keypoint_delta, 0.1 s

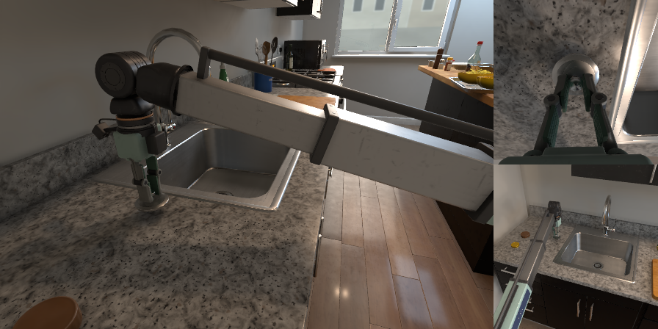R -203 279 475, 0 100 0, 32 0 95, 19. Base. Camera 1254, -1 43 90, 100 2 0

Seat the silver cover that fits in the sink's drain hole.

R526474538506499518494500483
